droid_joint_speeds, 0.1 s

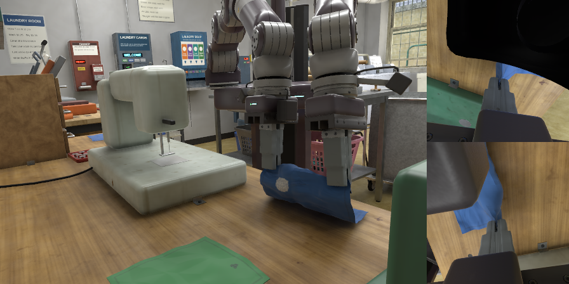R joints -24 60 10 52 -5 51 -27, 597 28 866, 15 -2 -99, 80 -59 13, 2. L joints -6 66 4 48 -6 47 -116, 676 138 867, 25 5 -97, -79 58 -18, 2. Torso joints 675. Camera 1152 81 1029, -94 -28 -21, -27 96 -6

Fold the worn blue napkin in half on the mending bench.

[-0.02, 0.05, 0.05, 0.00, -0.02, -0.10, 0.03, 0.96, -0.04, 0.30, -0.13, -0.29, -0.09, 0.29, 0.05, 0.96, 0.001]
